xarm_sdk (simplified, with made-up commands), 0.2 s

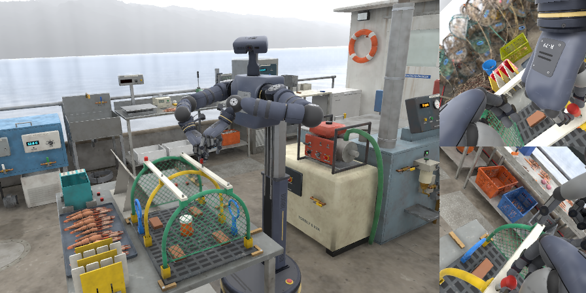R 502 228 356, 0 0 -100, -23 97 0, 5, tips 15 32 124, 15 61 126, 7 45 65, -10 41 57, -22 41 52. L 500 319 414, 0 0 -100, -100 8 0, 38, tips 15 -21 124, 24 -73 125, 7 -73 125, -10 -40 66, -21 -39 60. Base. Camera 1111 1445 829, -48 -83 -29, -86 51 -3
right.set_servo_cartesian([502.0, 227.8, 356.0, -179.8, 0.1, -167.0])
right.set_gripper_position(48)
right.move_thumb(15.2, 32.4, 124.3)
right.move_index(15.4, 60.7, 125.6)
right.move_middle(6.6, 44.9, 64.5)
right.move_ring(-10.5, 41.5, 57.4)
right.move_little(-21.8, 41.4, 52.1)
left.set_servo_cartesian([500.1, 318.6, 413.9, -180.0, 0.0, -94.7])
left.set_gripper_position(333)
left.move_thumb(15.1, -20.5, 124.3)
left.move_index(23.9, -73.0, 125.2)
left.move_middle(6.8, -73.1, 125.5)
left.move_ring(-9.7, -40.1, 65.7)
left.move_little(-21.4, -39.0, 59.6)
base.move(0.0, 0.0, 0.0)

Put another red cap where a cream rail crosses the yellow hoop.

right.set_servo_cartesian([502.2, 228.2, 355.9, -179.8, 0.1, -167.0])
right.set_gripper_position(0)
right.move_thumb(15.2, 39.4, 122.3)
right.move_index(17.4, 52.7, 122.6)
right.move_middle(6.5, 45.0, 64.5)
right.move_ring(-10.6, 41.6, 57.3)
right.move_little(-21.4, 41.4, 51.9)
left.set_servo_cartesian([500.1, 319.1, 413.7, -180.0, 0.0, -94.7])
left.move_thumb(15.0, -20.2, 124.3)
left.move_index(23.9, -72.5, 125.2)
left.move_little(-21.3, -39.0, 59.0)
base.move(0.1, 0.0, 0.0)
